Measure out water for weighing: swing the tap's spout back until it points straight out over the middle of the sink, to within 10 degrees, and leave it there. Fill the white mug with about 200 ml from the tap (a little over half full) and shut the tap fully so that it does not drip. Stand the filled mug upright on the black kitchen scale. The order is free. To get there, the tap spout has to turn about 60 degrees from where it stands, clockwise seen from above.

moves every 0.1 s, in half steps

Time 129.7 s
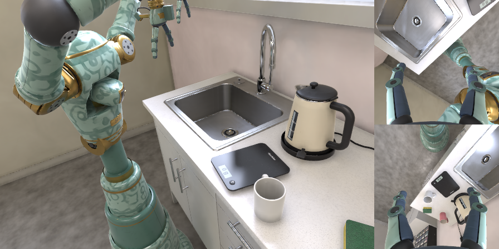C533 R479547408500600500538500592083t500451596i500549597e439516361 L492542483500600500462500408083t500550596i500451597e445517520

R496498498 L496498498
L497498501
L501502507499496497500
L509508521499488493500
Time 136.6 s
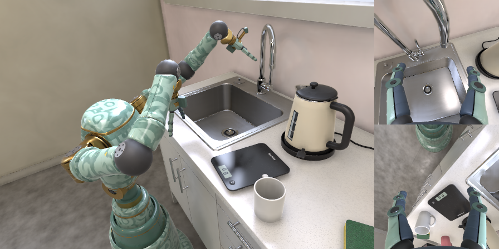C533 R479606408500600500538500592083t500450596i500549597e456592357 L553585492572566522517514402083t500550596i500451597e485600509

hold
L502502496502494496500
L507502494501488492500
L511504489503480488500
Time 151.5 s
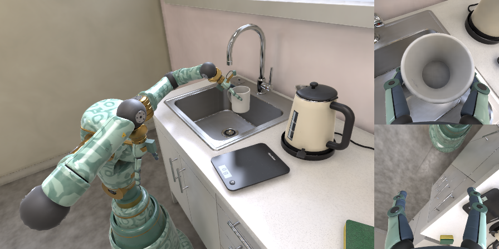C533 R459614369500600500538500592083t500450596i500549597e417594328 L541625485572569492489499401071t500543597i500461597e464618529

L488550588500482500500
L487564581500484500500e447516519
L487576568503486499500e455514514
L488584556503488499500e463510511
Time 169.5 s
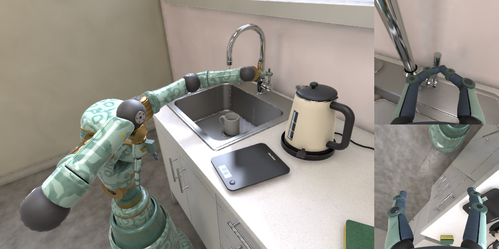C533 R459614369500600500538500592083t500450596i500549597e417595328 L582621523570531564568500426000t500509595i500501593e490615508

hold
Lt500497499
hold
L500500506
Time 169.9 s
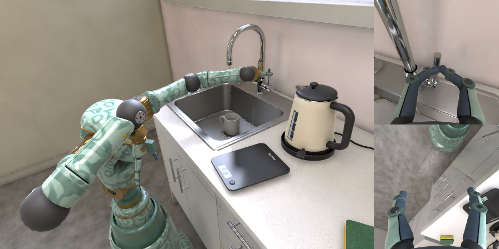C533 R459614369500600500538500592083t500450596i500549597e417595328 L582621523570531564568500426000t500509595i500501593e490615508

L507500509
L516500515
L521502517
L519502516
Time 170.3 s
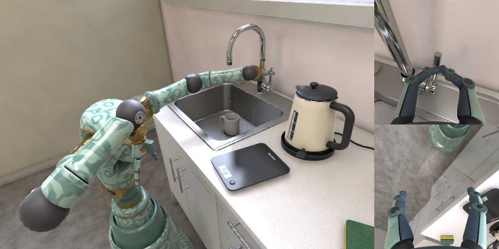C533 R458614369500600500538500592083t500450596i500549597e417595328 L584621524570531564568499426000t500509595i500501592e492615505

L512502513
hold
L505502513
hold
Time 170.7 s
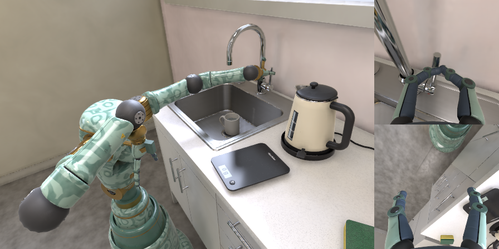C533 R458614369500600500538500592083t500450596i500549597e417595328 L585621524570531564568499426000t500509595i500502590e493615503

hold
L507502514
hold
L509504515
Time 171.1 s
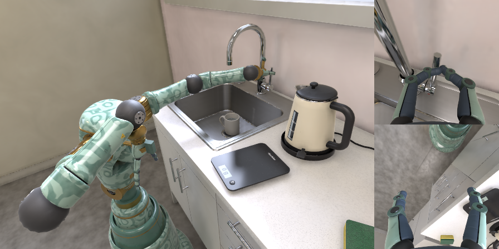C533 R458614369500600500538500592083t500450596i500549597e418594329 L585621524570531564568499426000t500509595i500502589e493615503

L510504517t500496499i500498505
hold
Lt500489495i500504502
Lt500475485i500516490
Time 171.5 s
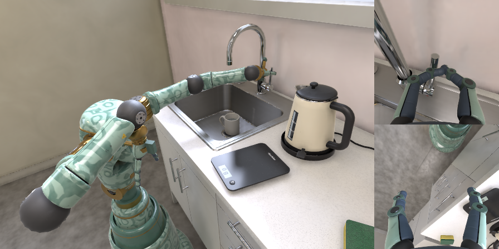C533 R459614369500600500538500592083t500450596i500549597e418594329 L586621525570531564567500426000t500511596i500506588e493615502

Lt500467472i500525473
Lt500466471i500525473
Li500525474
hold
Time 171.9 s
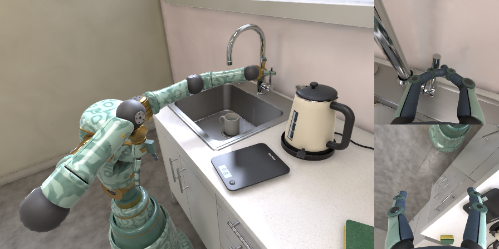C533 R459614369500600500538500592083t500450596i500549597e418594329 L586621525570531564567500426000t500511596i500507587e493615502

Lt500465471i500525475
Lt500467475i500522480
Lt500472483i500517489
Lt500479490i500509497
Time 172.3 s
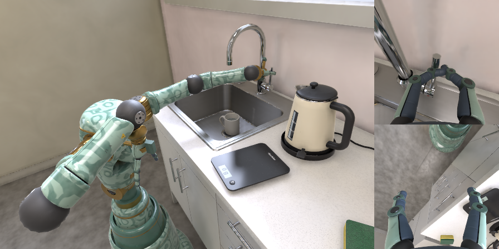C533 R459614369500600500538500592083t500450596i500549597e417595328 L586621525570531564567500426000t500511597i500507588e493615502

Lt500486495i500500503
L497498507t500491497i500496505
L487494499t500509503i500475512e492492514
L468488483t500530502i500451510e482492529
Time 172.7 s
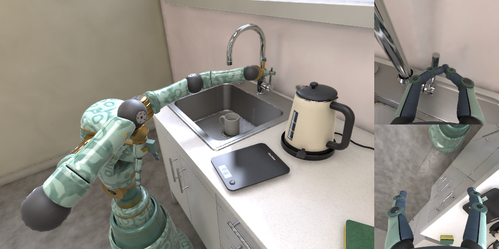C533 R459614369500600500538500592083t500450596i500549597e417594328 L585621523570531564567500426002t500516599i500503594e492614504

L447482461499502502500t500537499i500444505e469496539
L432490451498508506500t500529496i500447496e463502548
L426510444498518510500i500477494e456508551
L423530449497524514500t500504498i500494497e450514553
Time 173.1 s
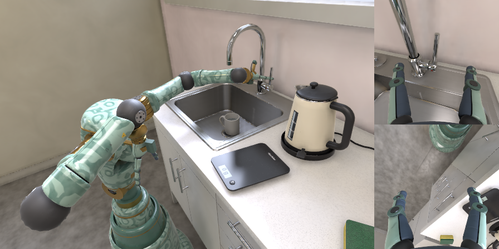C533 R459614369500600500538500592083t500450596i500549597e417595328 L573620514573534559562502422083t500550597i500448596e484615515

L421542461493528517500i500502500e445516549
L421550477493530517500
L421558494493530517500t500499500i500501500
L423562508493528517500
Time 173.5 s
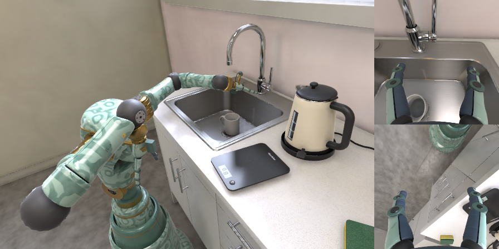C533 R459614369500600500538500592083t500450596i500549597e417595328 L554633509579547538541504409083t500550597i500451597e469619526

L429566516494528515500
L431566522494526515500
L432566524494526515500e420516526
L431566526494526515500e421514520
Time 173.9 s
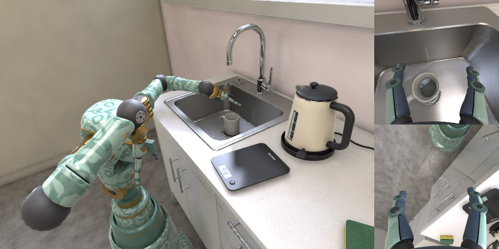C533 R459614369500600500538500592083t500450596i500549597e417595328 L539649514579558520522504402083t500549597i500451597e451622533

L431566526494526515500e420508515
L432564524495526513500e428502507
L437560522497524514500
L447550519497520512500
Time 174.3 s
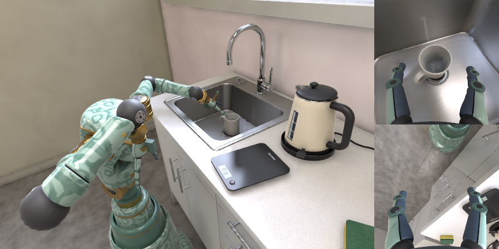C533 R459614369500600500538500592083t500450596i500549597e417595328 L527661518576565505505502400083t500549597i500451597e435622535

L462534513497514507500
L477518508498508504500
L490508504499504502500
hold
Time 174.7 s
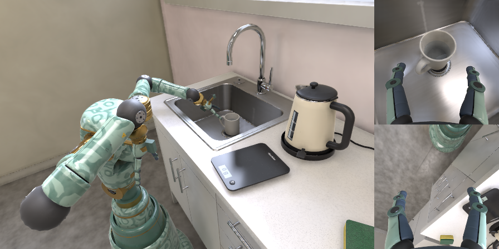C533 R459614369500600500538500592083t500450596i500549597e417595328 L521667520573568499497501400083t500549597i500451597e430620535

hold
hold
L496498498
L498500499
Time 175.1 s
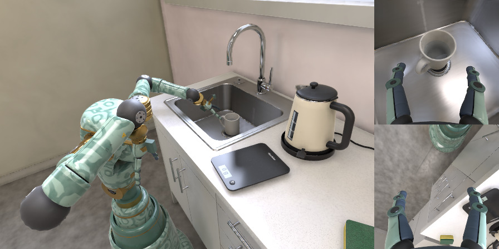C533 R459614369500600500538500592083t500450596i500549597e417595328 L521667520573568499497501400083t500549597i500451597e430620535

L507506499
L519514497
L531526498
L540536497497500501500
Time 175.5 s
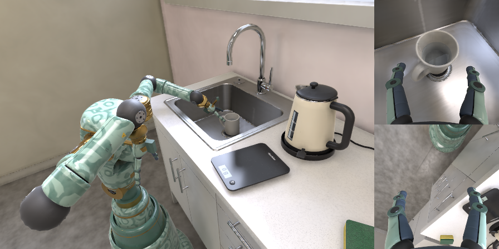C533 R459614369500600500538500592083t500450596i500549597e417595328 L527671519573568498497500400083t500549597i500451597e435622535

L542536498
L538534498
L529526499
L520518499
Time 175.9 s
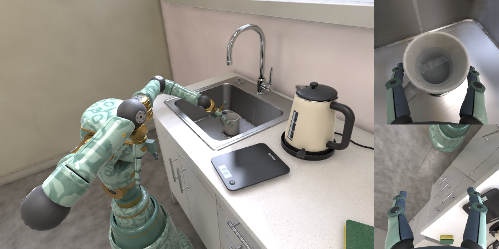C533 R459614369500600500538500592083t500450596i500549597e417595328 L535678519573568498497499400083t500549597i500451597e446623534

L509510499
L503502499
hold
hold
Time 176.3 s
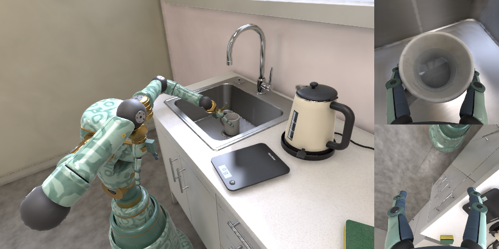C533 R459614369500600500538500592083t500450596i500549597e417595328 L536679519573568498497499400083t500549597i500451597e448623534

hold
hold
L498498499
L500498500
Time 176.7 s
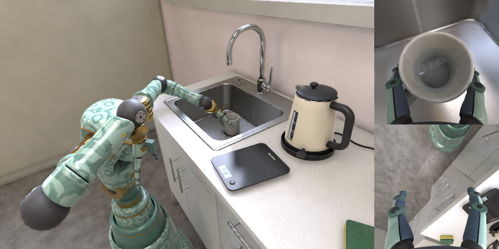C533 R459614369500600500538500592083t500450596i500549597e417595328 L536679519573568498497499400083t500549597i500451597e448623534

hold
hold
hold
Lt500495500i500505500
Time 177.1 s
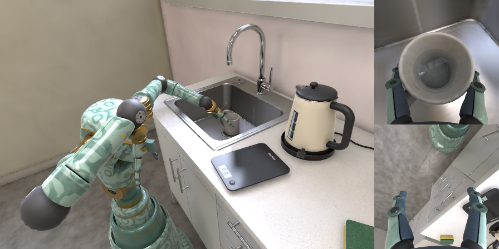C533 R459614369500600500538500592083t500450596i500549597e417595328 L536679519573568498497499400083t500549597i500451597e449623534

hold
Li500505500
Lt500497500i500504500
Lt500497500i500505500
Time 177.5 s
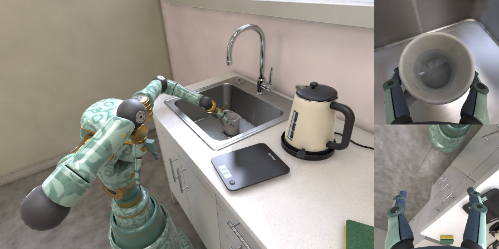C533 R459614369500600500538500592083t500450596i500549597e417595328 L536679519573568498497499400076t500544597i500456597e449623534

Li500500501
Lt500489502i500519502
Lt500475501i500539497
Lt500465497i500553487
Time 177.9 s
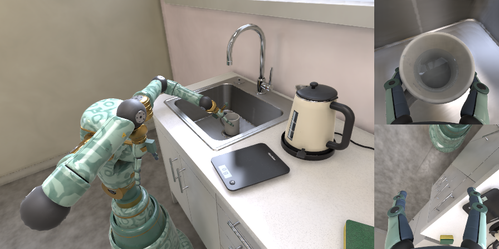C533 R459614369500600500538500592083t500450596i500549597e417595328 L536679519573568498497499400073t500542597i500458597e449623534

Lt500465497i500551487
L499490497t500464496i500551486
L499478493500502500500
L497456486
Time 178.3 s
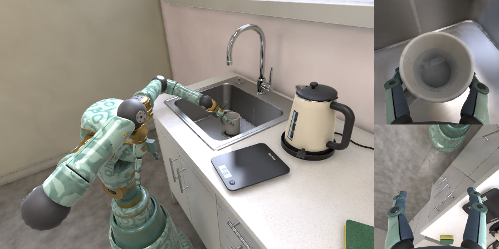C533 R459614369500600500538500592083t500450596i500549597e417595328 L536677518573569497497499400071t500541597i500459597e448623534

L497434481501502498500
L496412477501504498500
L496398472e489498500
L498394469500504500500e497504501
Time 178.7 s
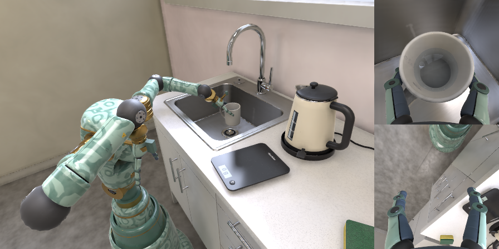C533 R459614369500600500538500592083t500450596i500549597e417595328 L536658513573568496495500400071t500541597i500459597e445622535

L498392467500504500500
L498394462500504500500
L497400455500506500500
L497406445501506498500
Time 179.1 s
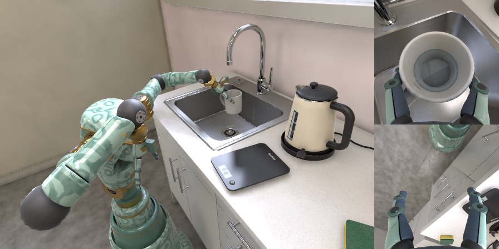C533 R459614369500600500538500592083t500450596i500549597e417594328 L536637504572569493490500400071t500541597i500459597e448621534

L498414430501508498500
L498428419500508500500
L498442410500508500500
L497456402500510500500
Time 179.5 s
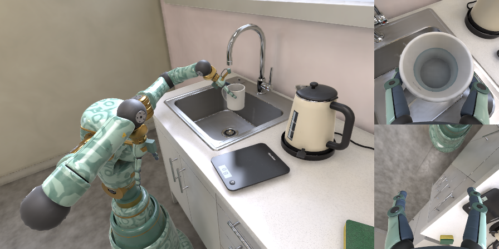C533 R459614369500600500538500592083t500450596i500549597e417594328 L536624489572569489485500401071t500541597i500459597e460618531

L497470397500510500500
L497480395499510497500
L498488393499510497500
L496492393500510500500
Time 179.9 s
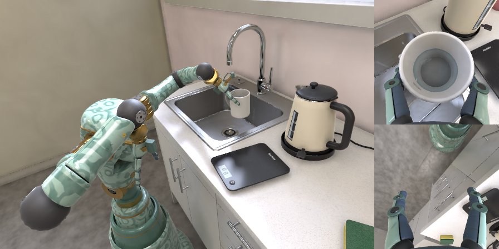C533 R459614369500600500538500592083t500450596i500549597e417594328 L536620466571568483478500403071t500541597i500459597e475615523

L496492393500510500500
L496492393500512500500e564482433
L496492393500512500500e556474430
L495492394500510500500
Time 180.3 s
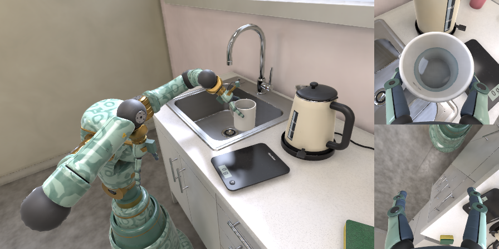C533 R459614369500600500538500592083t500450596i500549597e417595328 L536619439569568477469500405071t500541597i500459597e488611509

L497492395501510498500
L497496397501510498500
L497502402500510500500
L497512412498508499500
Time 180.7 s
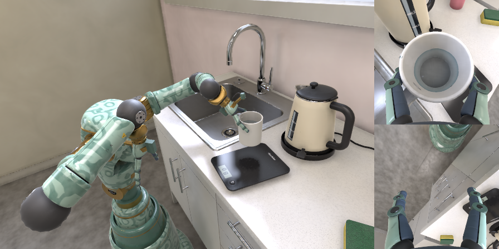C533 R459614369500600500538500592083t500450596i500549597e417595328 L536620417567568472462500408071t500541597i500459597e498608491

L496526425
L497530445500502500500
L496524466500502500500e508506471
L498516484e503504486
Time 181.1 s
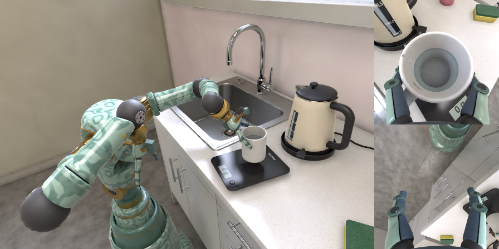C533 R459614369500600500538500592083t500450596i500549597e417595328 L536626406567568471460500408071t500541597i500459597e501610480

L498506495e502502490
Le502504496
hold
L497496503
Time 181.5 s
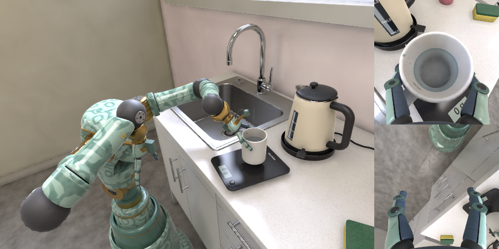C533 R459614369500600500538500592083t500450596i500549597e417595328 L536627405567568471460500408071t500541597i500459597e501610480

hold
hold
hold
hold
